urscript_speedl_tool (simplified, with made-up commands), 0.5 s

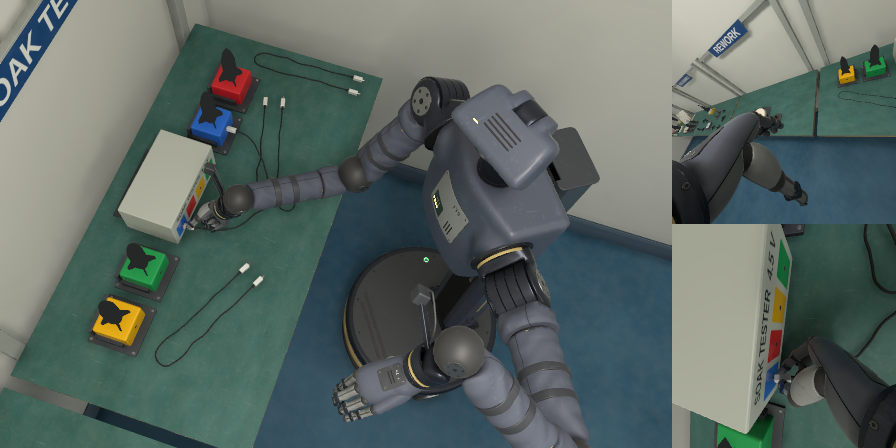R -305 1588 686, -81 48 -35, 21 78 59, 0, tips 9 40 122, 17 58 125, 7 46 63, -10 43 55, -22 42 51. L 119 1102 189, 0 100 0, 96 0 27, 96, tips 15 12 123, 21 -106 124, 4 -106 125, -13 -107 122, -28 -104 102. Base. Camera 1635, 5 91 40, 100 -5 0

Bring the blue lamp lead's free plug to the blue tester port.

right: speedl(in_tool([0.000, -0.004, 0.011, -0.52, 0.02, -0.46]), a=5)
right: rq_move(255)
right: set_thumb([0.000, 0.000, 0.000])
right: set_index([0.000, 0.000, 0.000])
right: set_middle([0.000, 0.000, 0.000])
right: set_ring([0.000, 0.000, 0.000])
right: set_little([0.000, 0.000, 0.000])
left: speedl(in_tool([0.000, 0.000, 0.000, 0.00, 0.00, 0.00]), a=5)
left: rq_move(0)
left: set_thumb([0.000, 0.000, 0.000])
left: set_index([0.000, 0.000, 0.000])
left: set_middle([0.000, 0.000, 0.000])
left: set_ring([0.000, 0.000, 0.000])
left: set_little([0.000, 0.000, 0.000])
set_base([0.000, 0.000, 0.000])
